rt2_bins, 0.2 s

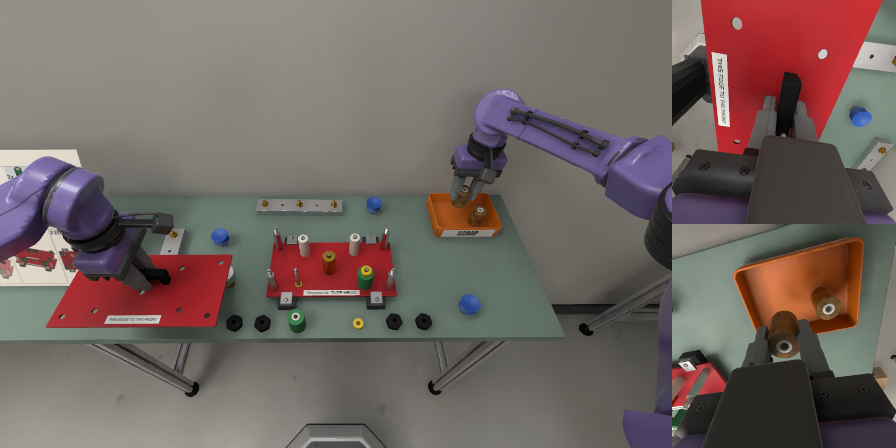R 638 -300 109, 0 0 -100, -4 -100 0, 32. L 392 340 152, 0 0 -100, 100 1 0, 20. Base. Head 0 52. Camera 127 1 637, 62 0 -78, 0 -100 0

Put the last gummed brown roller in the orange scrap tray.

0 128 128 128 128 128 128 255 128 128 128 128 128 128 254 128 128 128 128 128
